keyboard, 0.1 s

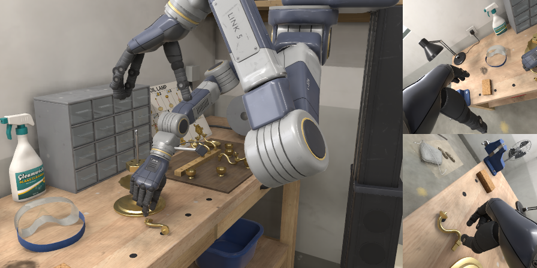R -136 479 948, -16 98 6, -36 0 -93, 10, tips 15 29 124, 15 65 125, 7 44 74, -10 40 66, -22 39 60. L -82 123 694, 0 100 0, 96 0 -28, 96, tips 15 12 123, 21 -106 124, 4 -106 125, -13 -107 122, -28 -104 102. Base. Camera 536, 0 28 96, 100 0 0

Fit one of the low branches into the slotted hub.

R> f3
